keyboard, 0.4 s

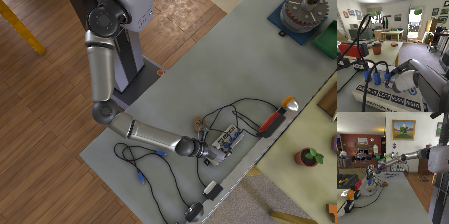R 242 1014 144, 60 64 47, 64 -4 -76, 1, tips 16 31 103, 15 51 105, 6 38 53, -8 36 47. Base. Camera 1937, 1 96 27, 100 -1 0

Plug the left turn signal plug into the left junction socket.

> f5 w1 x1 thumb -1 0 0
